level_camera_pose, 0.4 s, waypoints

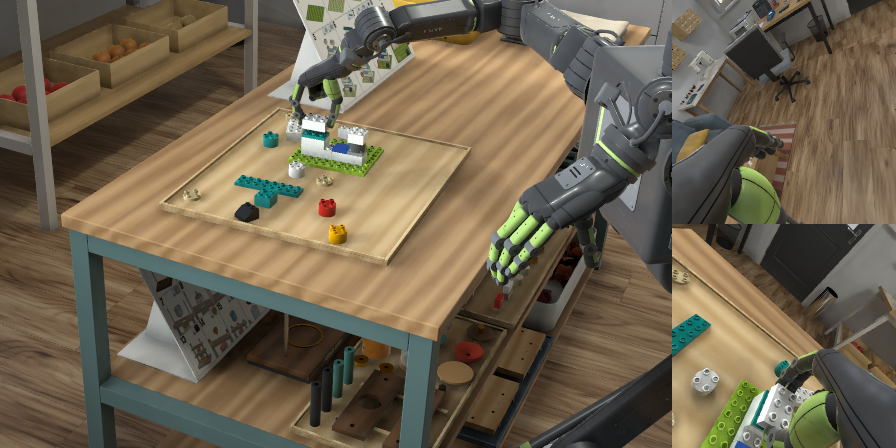R -2 823 1898, 0 100 -1, -94 0 34, 42, tips 15 18 124, 24 75 125, 7 75 125, -11 43 56, -22 42 51. L 269 619 1040, 0 100 0, 98 0 19, 96, tips 15 12 123, 21 -106 124, 4 -106 125, -13 -107 122, -28 -104 102. Base. Camera 912, 2 49 87, 100 -4 0
R500706724500600499406500534042t500500500i500500500m500500500r500500500l500500500 L567655510500600500598500519096t500500500i500500500m500500500r500500500l500500500 B500500500

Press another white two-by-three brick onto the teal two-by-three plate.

R499707725500600499406500534027t502531491i498483496m499484495l501500500
